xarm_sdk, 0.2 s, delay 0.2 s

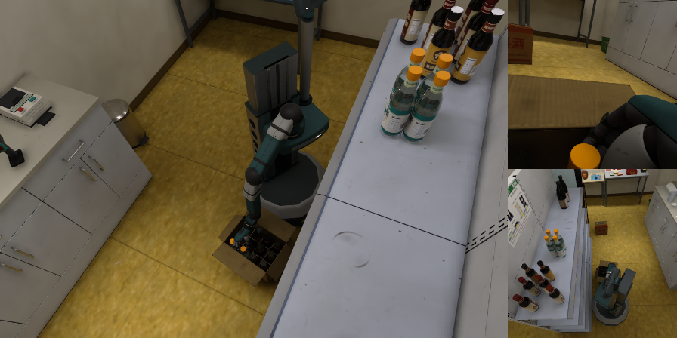R 262 -490 255, 47 -20 -86, -21 -97 11, 25, tips 15 27 124, 21 68 126, 3 66 125. Base. Camera 900 -599 2104, -49 21 -85, 53 84 -10
arm.set_servo_cartesian([262.1, -489.8, 255.4, 172.5, -30.2, -8.3])
arm.set_gripper_position(224)
arm.move_thumb(15.0, 26.7, 123.9)
arm.move_index(21.1, 68.3, 125.6)
arm.move_middle(3.5, 65.7, 124.7)
base.move(0.0, 0.0, 0.0)

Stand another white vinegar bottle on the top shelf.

arm.set_servo_cartesian([262.2, -492.8, 255.4, 172.4, -30.2, -8.3])
arm.set_gripper_position(93)
arm.move_thumb(17.1, 50.8, 115.9)
arm.move_index(20.1, 49.4, 119.5)
arm.move_middle(4.5, 57.5, 122.0)
